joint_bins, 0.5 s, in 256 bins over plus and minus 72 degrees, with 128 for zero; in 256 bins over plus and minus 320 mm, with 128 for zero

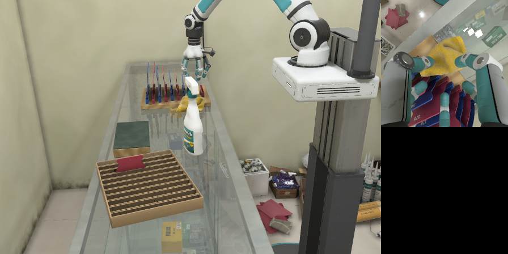R joints 45 38 96 0 46 -45, 458 -402 165, 0 0 -100, 100 0 0, 68, tips 0 -42 147, 40 -13 146, 25 34 147, -24 34 146, -40 -13 146. Torso joints 966. Base. Camera 588 1429 696, -5 -92 -40, -100 7 -2

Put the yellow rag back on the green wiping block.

123 135 133 113 109 148 109 128 128 128 128 128 128 128 128 128 128 128 128 128 128 128 128 128 128 128
